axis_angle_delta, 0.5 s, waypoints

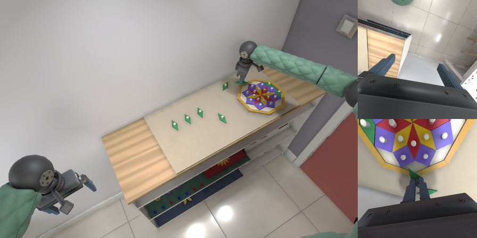R 849 -547 75, 0 0 -100, -48 87 0, 11. L 626 396 324, 0 0 -100, 0 100 0, 110. Base. Camera 264 186 990, 51 -26 -82, -55 -83 -8

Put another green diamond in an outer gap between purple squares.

right position: -2.9 -9.0 -1.2; rotation: 0.01 0.01 1.00 13.9; gripper: 0.0
left position: 0.0 -0.1 0.0
base: 0.0 0.0 0.0
